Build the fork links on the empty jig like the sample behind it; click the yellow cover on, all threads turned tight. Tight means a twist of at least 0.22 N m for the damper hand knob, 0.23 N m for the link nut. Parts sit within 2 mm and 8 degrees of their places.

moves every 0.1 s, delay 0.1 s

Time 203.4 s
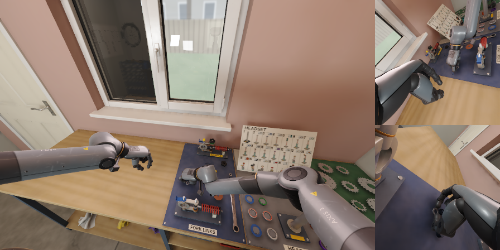C536 R501686356502599517410494544005t517530607i525560609m506544566r487541558e577588293 L450630342500600501421501438003t517468623i525440625m506456575r487460566e378546264

R500465491500510500500
R500462486500514500500e523485496
R499463481500517500500
R498466479500518500500
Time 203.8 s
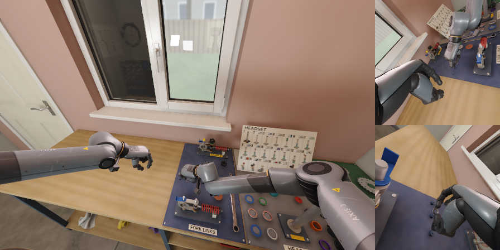C536 R501669350505599516421494560005t517530607i525560609m506544564r487542557e587580292 L450630342500600501421501438003t517468623i525440625m506456575r487460566e378545264

R498470476500518500500
R497473473500518500500
R497475470500518500500e505500497
R496478465500518500500e501501499
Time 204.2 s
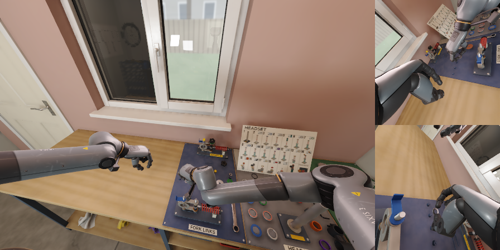C536 R500658340508599515437494577005t517530607i525560609m506544564r487542556e592580289 L450630342500600501421501438003t517468623i525440625m506456575r487460566e378545264

R495480462500516500500
R494488463499512499500
R495496468500508499500
R497504477500504499500
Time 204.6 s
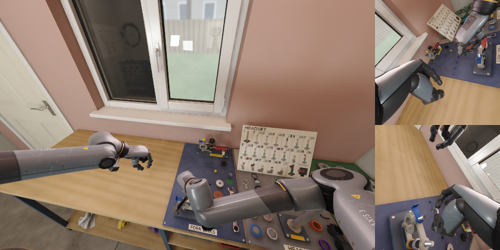C536 R498651325511599513455494589005t517530607i525560609m506544564r487542556e592582288 L450630342500600501421501438003t517468623i525440625m506456575r487460566e378545264

R498509488e496506500 L500500500
R499507495e497502501
Re499499501
hold
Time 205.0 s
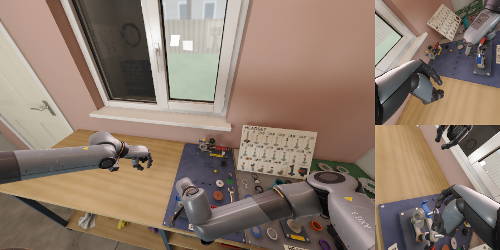C536 R497653320512599513457494590005t517530607i525560609m506544564r487542556e591585288 L450630342500600501421501438003t517468623i525440625m506456575r487460566e378545264

hold
R500502501498500500500
R501503502496500499500
R501504502496500499500
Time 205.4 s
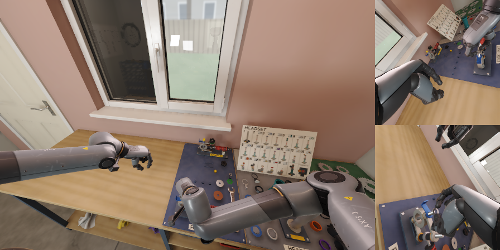C536 R497654320512599511456496590005t517530607i525560609m506544564r487542556e591585288 L450630342500600501421501438003t517468623i525440625m506456575r487460566e378545264

R500504501
R499504500499500500500
R500504499
hold
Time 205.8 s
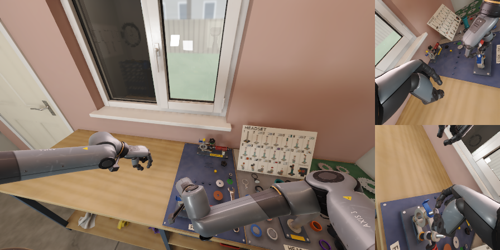C536 R497656320513599507456499590005t517530607i525560609m506544564r487542556e590585288 L450630342500600501421501438003t517468623i525440625m506456575r487460566e378545264

R500501500
hold
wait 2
R500504500
R500508500
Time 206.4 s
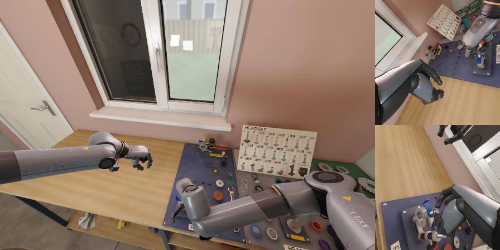C536 R497656320513599507456499590005t517530607i525560609m506544564r487542556e590585288 L450630342500600501421501438003t517468623i525440625m506456575r487460566e378545264

R500510500
R500508500
R500505500
hold
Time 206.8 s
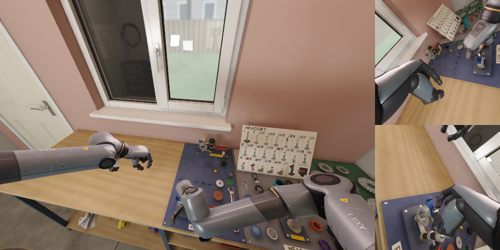C536 R497660320513599507456499590005t517530607i525560609m506544564r487542556e589587288 L450630342500600501421501438003t517468623i525440625m506456575r487460566e378545264

hold
hold
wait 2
Rt501504499i500497499m500501500r500501500
Rt500501500i500499500m500501500r500501500
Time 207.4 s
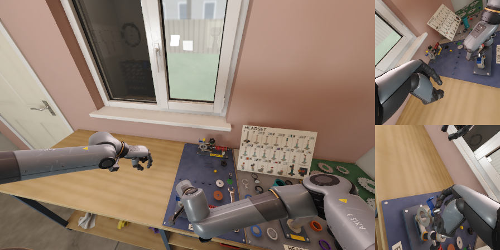C536 R497660320513599507456499590005t517530607i525560609m506544564r487542556e589588287 L450630342500600501421501438003t517468623i525440625m506456575r487460566e378545264

Rt500499500i500501500m500499500r500499500
Rt500498500i500502500m500499500r500499500
Rt500497500i500503500
Ri500503500m500500502r500500502
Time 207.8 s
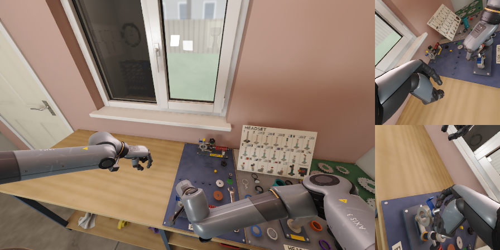C536 R497660320513599507456499590006t517529607i525561609m506544564r487542556e589588287 L450630342500600501421501438003t517468623i525440625m506456575r487460566e378545264

Rt500499500i500503500m500500506r500499505
Rm500500508r500500507
R501496500m500499507r500499506
R503488501m500500505r500499505
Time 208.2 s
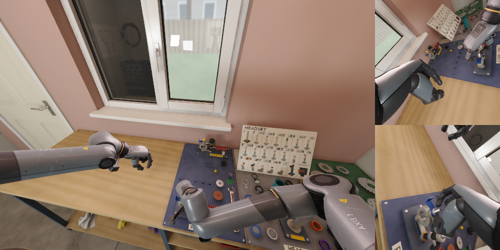C536 R497660320513599507456499590009t517528608i526565609m506543570r487541562e589588288 L450630342500600501421501438003t517468623i525440625m506456575r487460566e378545264

R508482505m500501503
R517481511m500501502r500500502e515481498
R526485518500500501500e522480493
R535493523499501502500m500500501e527482487
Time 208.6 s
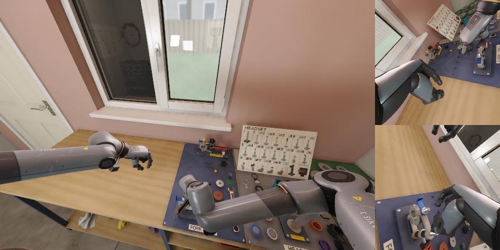C536 R504652325512599508456498590010t517528607i526565609m506544574r487540566e596581286 L450630342500600501421501438003t517468623i525440625m506456575r487460566e379545264

R541500527499501502500r500500501e529483483
R544505529499500502500e526485482
R543509528498500503500e521489483
R542512527498501503500e518492484
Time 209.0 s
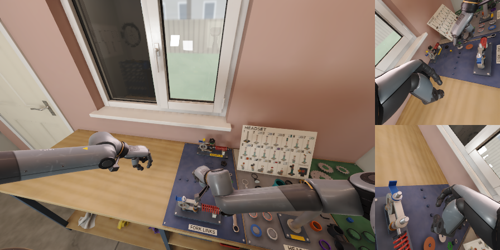C536 R519653335509599506457499590010t517528608i526565609m506544575r487540567e604576281 L449630342500600501421501438003t517468623i525440625m506456575r487460566e378545264

R541513527499501503500e513495487
R541516527499500503500e510495490
R541517527499500503500e507498492
R541518526499500503500
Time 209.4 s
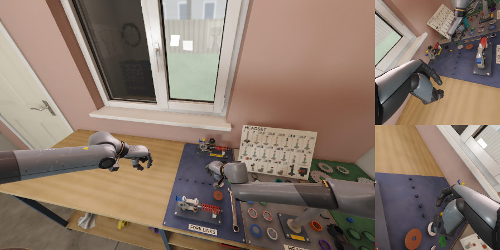C536 R537659347504600504458499591010t517528608i526565609m506544575r487540567e611573275 L450629342500600501421501438003t517468623i525440625m506456575r487460566e378545264

R540520526499501502500
R539522525499501502500
R537523525499500502500
R537524525499500502500
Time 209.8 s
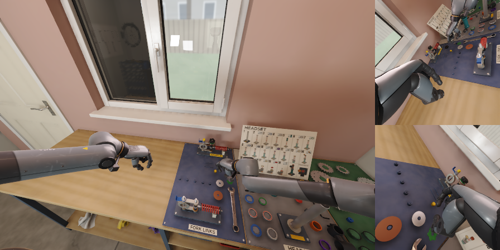C536 R554668358501600502458499591010t517528608i526565609m506544575r487540567e611574274 L450630342500600501421501438003t517468623i525440625m506456575r487460566e378545264

R534525523
R529527519500501501500
R521525514
R512520508500500500500
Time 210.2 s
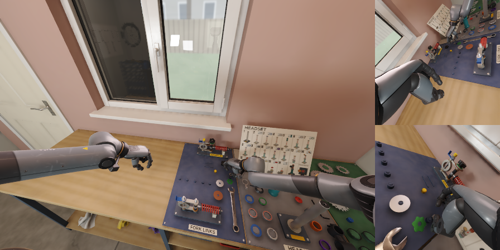C536 R568680367498600501459499591010t517528608i526565609m506544575r487540567e604577280 L449630342500600501421501438003t517468623i525440625m506456575r487460566e378545264

R506514503
R502507501
hold
hold
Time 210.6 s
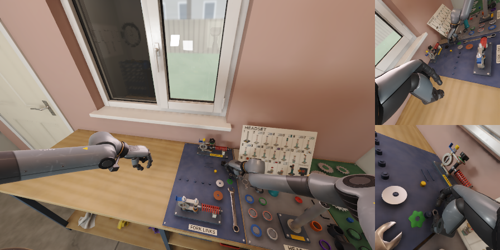C536 R570684369498600501459499591010t517528608i526565609m506544575r487540567e602580282 L450630342500600501421501438003t517468623i525440625m506456575r487460566e378545264

hold
R500504499500501500500
R500509499500502500500
R500509499500502500500
R501506500
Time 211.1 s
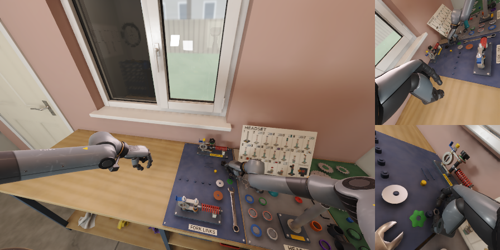C536 R570686368498600501460499592010t517528608i526565609m506544575r487540567e602582281 L450630342500600501421501438003t517468623i525440625m506456575r487460566e378545264

hold
hold
Rt500502500i500498500
Rt500504500i500495500
hold
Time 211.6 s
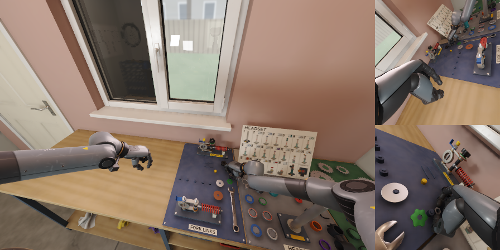C536 R570687368499600501461499592009t517528607i526564609m506544575r487540567e602583281 L450630342500600501421501438003t517468623i525440625m506456575r487460566e378545264

Ri500495500
Rt500498500i500499500
Rt500500499i500498499m500500499r500500498
Rt501502499i500497498m500500497r500500497
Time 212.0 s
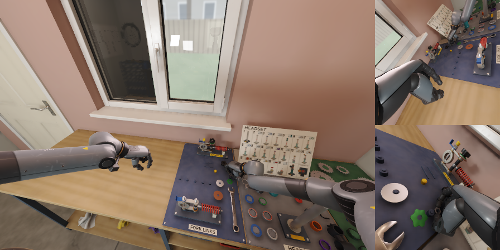C536 R570687369498600501461499592005t517531607i525560609m506544575r487540567e602583281 L450630342500600501421501438003t517468623i525440625m506456575r487460566e378545264

Rt501503499
Rt501504499i500497499m500500497r500500497
Ri500496499m500500497r500500497
Rm500500497
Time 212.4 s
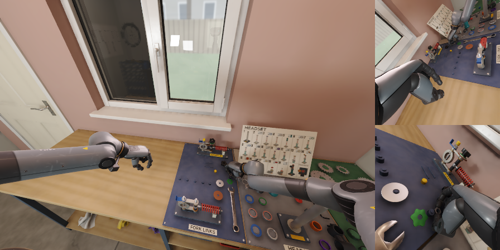C536 R570687368499600501461499592005t517531606i525560608m506544572r487540564e601583281 L450630342500600501421501438003t517468623i525440625m506456575r487460566e378545264

R499499499m500500497r500500497
R497490498
R494480496t501505499m500500497r500500497
R484471490500501500500
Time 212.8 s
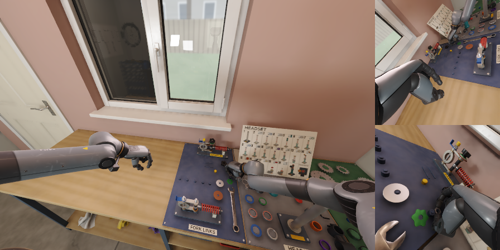C536 R569685368499600501461499592004t517531607i525559609m506544568r487540560e604581279 L450630342500600501421501438003t517468623i525440625m506456575r487460566e378545264

R472468481500502500500
R464469476t500504499m500500497r500501498e516492485
R461471474500502500500e511493490
R459474473500503500500e507496493
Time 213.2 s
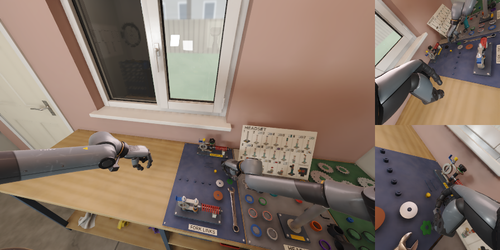C536 R559673361499600501462499593004t517531607i525560609m506544566r487540558e610578274 L450630342500600501421501438003t517468623i525440625m506456575r487460566e378545264

R458477473500503500500t501504499i500495498m500501499r500502499
R457478472500503500500
R458480471499503500500
R456480471499503501500
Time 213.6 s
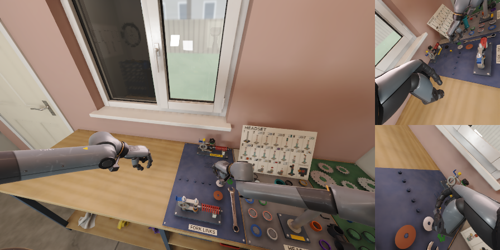C536 R541663349499600501467499594004t517531607i525559609m506545563r486543556e612578272 L450630342500600501421501438003t517468623i525440625m506456575r487460566e378545264

R456482472500503501500e491503510
R455483471500502500500e487506513
R456485471500502500500e484509514
R455487470499502500500
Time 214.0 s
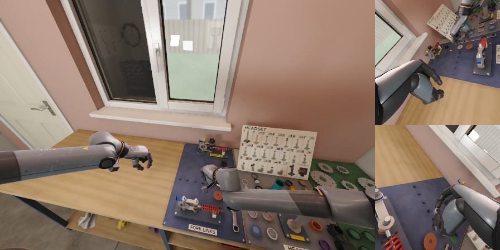C536 R520654335499600501471499596004t517531607i525559609m506545563r486543556e607581277 L450630342500600501421501438003t517468623i525440625m506456575r487460566e378545264

R455489470499502500500
R459495473
R466501477500501500500
R477507484e481512508
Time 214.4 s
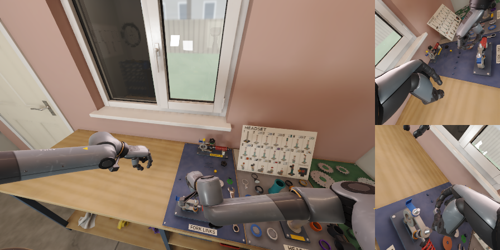C536 R502651323499600501473499596004t517531607i525559609m506545563r486543556e596588283 L450630342500600501421501438003t517468623i525440625m506456575r487460566e378545264

R487510491
R495507497
hold
hold
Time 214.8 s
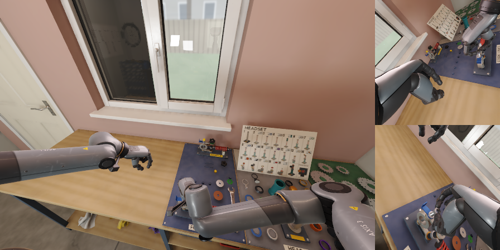C536 R497654320499600501474499597004t517531607i525559609m506545563r486543556e593591284 L450630342500600501421501438003t517468623i525440625m506456575r487460566e378545264

hold
R500500499
R500502500500500501500
R501504500500500503500
R501504500
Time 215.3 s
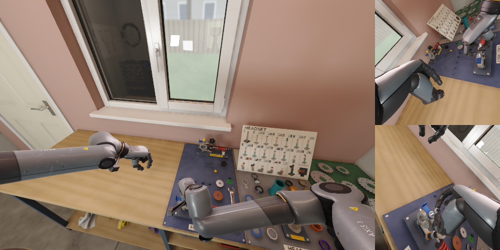C536 R497655320499600500474499597004t517531607i525559609m506545563r486543556e593591283 L450630342500600501421501438003t517468623i525440625m506456575r487460566e378546264

R501505500
R500505500
R500506500
R500505500
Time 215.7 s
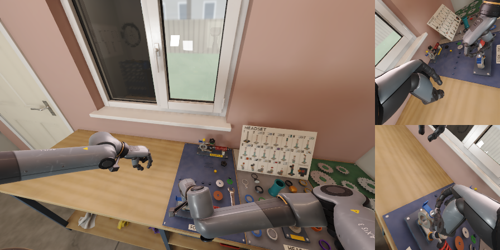C536 R497657320496600500474499597004t517531607i525559609m506545563r486543556e594592282 L450630342500600501421501438003t517468623i525440625m506456575r487460566e378545264

R500505500
R500505500
R500505500
hold
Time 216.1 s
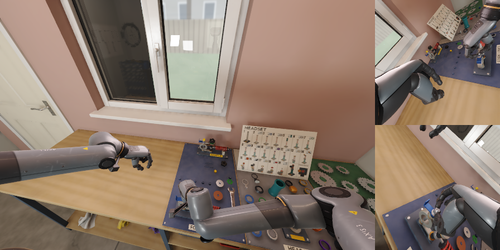C536 R497659320496600501474499597004t517531607i525559609m506545563r486543556e593593282 L450630342500600501421501438003t517468623i525440625m506456575r487460566e378545264

hold
Rt501503499i500497498
Rt500501500i500499500
Rt500499500i500501500
Rt500499500i500501500
Rt500498500i500502500
Rt500497500i500503500
Rt500496500i500503500
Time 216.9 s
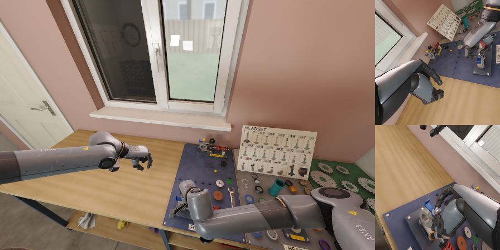C536 R497660320496600500474499597007t517529607i525561609m506545563r486543556e593594282 L450630342500600501421501438003t517468623i525440625m506456575r487460566e378545264

Rt500498500i500503500m500499502r500499502
R500500499500501500500t501500500i500502500m500500506r500499505
R500499499500506499500m500500506r500499505
R500499499500511499500m500500506r500499505
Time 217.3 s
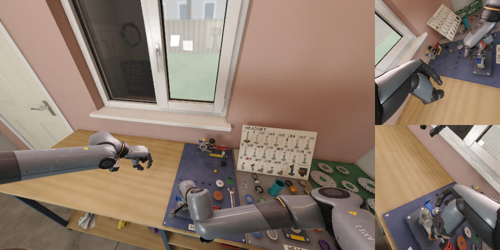C536 R497660320497600500476499597011t517527607i526564609m506544567r487542559e593594282 L450630342500600501421501438003t517468623i525440625m506456575r487460566e378545264

R500499499500514499500m500500505r500499505e490507503
R500498499500514499500m500499505r500499505
R500498499500514498500
R501499498500513498500
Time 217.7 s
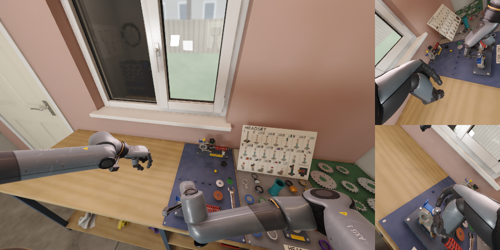C536 R497659319498600501495499600010t518527607i526565609m506544573r487541565e588598283 L450630342500600501421501438003t517468623i525440625m506456575r487460566e378545264

R504499495500508499500m500500501
R508500493500503500500
R511500493
R510501496
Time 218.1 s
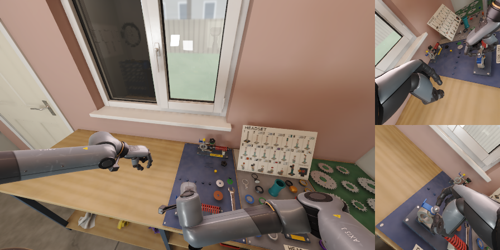C536 R499659318499600501505499600011t518527607i526567609m506544575r487541566e588599281 L450630342500600501421501438003t517468623i525440625m506456575r487460566e379545264

R504500509
R497500521i500498499e495494507
R492500516
R490500503
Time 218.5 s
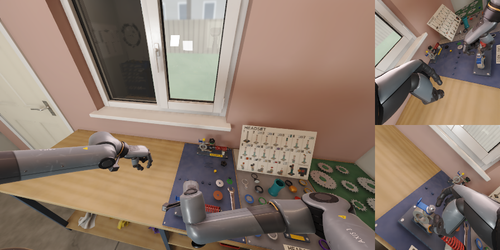C536 R500659322499600501505499600010t517527607i526565609m506544575r487541566e588598283 L449630342500600501421501438003t517468623i525440625m506456575r487460566e378545265

R488500496
R485500496
R483500499t505501500
R484501501t505502500 L497501501
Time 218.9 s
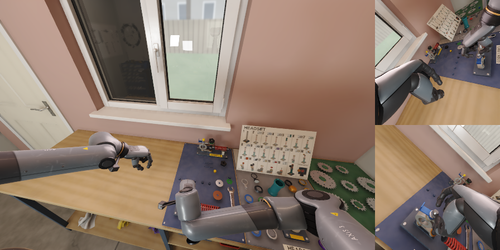C535 R495659321499600501505499600011t515526608i526564609m506544575r487541566e583600284 L449629342500600501421500438003t517468623i525440625m506456575r487460566e377546265

R493500491
R504500479e505502496
R510500484t499500500
R511500497
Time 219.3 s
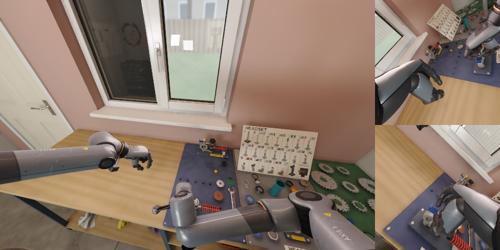C536 R494659316500600501505499600009t519528608i526564609m506544575r487541566e584601282 L450630342500600501421501438003t517468623i525440625m506456575r487460566e379545264

R512500504
R517501505i500499500 L501500501
R521501502
R518501498
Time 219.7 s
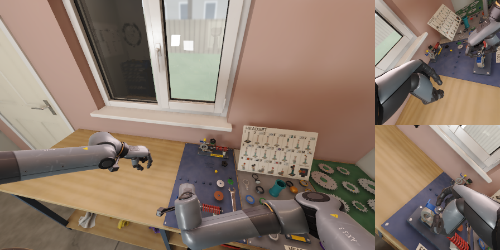C536 R500659317500600501505499600011t518528608i526568610m506544575r487541566e590599281 L450630342501600501421501438003t517468623i525440625m506456575r487460566e380545264

R508501509i500496499
R496500521e494496507 L499500499
R489500516e490497509 L496501500
R489500503i500501500
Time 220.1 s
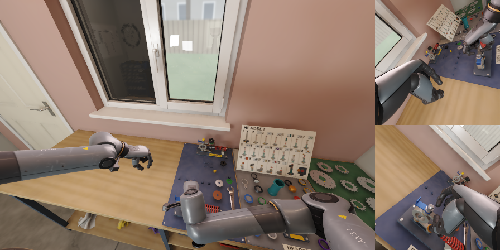C535 R500659322499600501505499600010t518527608i526564609m506544575r487541566e588598282 L449629342500600501421501438003t517468623i525440625m506456575r487460566e377546265

R488500496i500501500 L500500500
R485499495 L501499499
R484499499t504502500
R485500501t505502499
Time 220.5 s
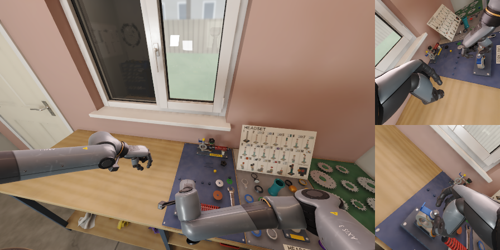C536 R496659321499600501505499600011t514526608i526565609m506544575r487541566e584599284 L449629342500600501421500438003t517468623i525440625m506456575r487460566e377545264

R493500491t504503499
R503500479t502502499
R509500484t499500500 L503499500
R511500497e508495499
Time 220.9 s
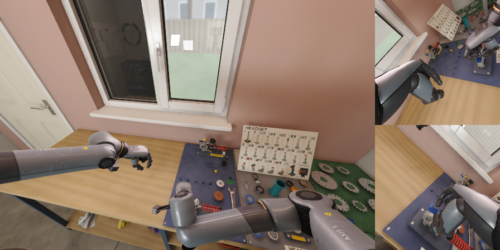C536 R494659316500600501505499600009t519528608i526565609m506544575r487541566e584601282 L450630342500600501421501438003t517468623i525440625m506456575r487460566e379545263

R512500504
R517501505 L500501501
R520502501i500496499
R516501498
